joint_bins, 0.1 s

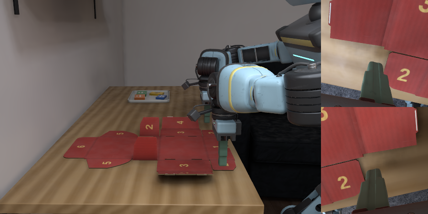R joints 106 47 -84 119 78 -94 70, 442 -209 39, 0 -6 -100, 1 -100 6, 0. L joints 114 46 -94 119 81 -87 74, 437 195 38, 0 5 -100, 0 -100 -5, 0. Torso joints 358. Base. Camera 571 1059 404, 4 -97 -24, -100 -4 -1

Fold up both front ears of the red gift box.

125 127 127 127 125 130 128 1 126 127 127 127 125 130 128 0 128 128 128 128
